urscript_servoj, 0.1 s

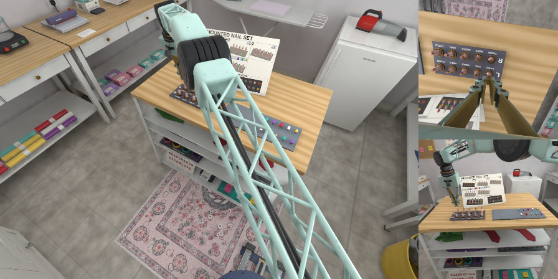R joints -51 77 24 -8 73 53, 788 862 106, 17 -1 -99, 0 100 -1, 9. Torso joints 216. Camera 44 249 777, 52 31 -80, 51 -86 0
servoj([-0.8895, 1.3418, 0.4260, -0.1421, 1.2762, 0.9251])
rq_move(241)
set_torso([0.216])

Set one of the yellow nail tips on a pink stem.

servoj([-0.8904, 1.3511, 0.4298, -0.1458, 1.2538, 0.9290])
rq_move(255)
